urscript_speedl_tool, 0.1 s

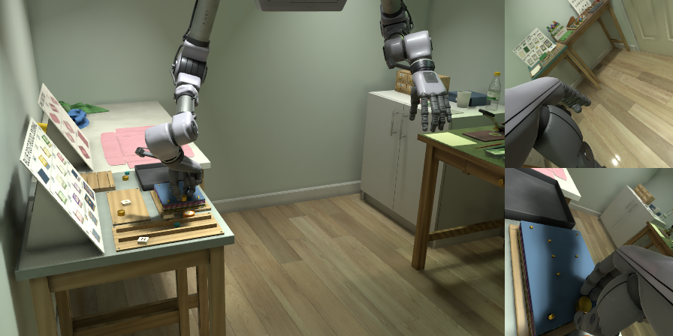R -202 549 1314, 2 100 -1, 44 1 90, 24, tips 15 27 124, 22 66 125, 5 66 125, -11 40 66, -27 38 59. L 466 329 1312, 0 100 0, -8 0 100, 96, tips 15 12 123, 26 -105 124, 5 -106 125, -16 -106 122, -40 -102 103. Base. Camera 595, 0 33 94, 100 0 0

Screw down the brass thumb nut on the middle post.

speedl(in_tool([-0.002, -0.003, 0.006, 0.00, -0.02, -0.70]), a=5) # right
rq_move(209) # right
set_thumb([0.000, 0.000, 0.000]) # right
set_index([0.002, -0.018, 0.000]) # right
set_middle([0.000, -0.016, 0.005]) # right
set_ring([0.000, 0.000, 0.000]) # right
set_little([0.000, 0.000, 0.000]) # right
speedl(in_tool([0.000, 0.000, 0.000, 0.00, 0.00, 0.00]), a=5) # left
rq_move(0) # left
set_thumb([0.000, 0.000, 0.000]) # left
set_index([0.000, 0.000, 0.000]) # left
set_middle([0.000, 0.000, 0.000]) # left
set_ring([0.000, 0.000, 0.000]) # left
set_little([0.000, 0.000, 0.000]) # left
set_base([0.000, 0.000, 0.00])
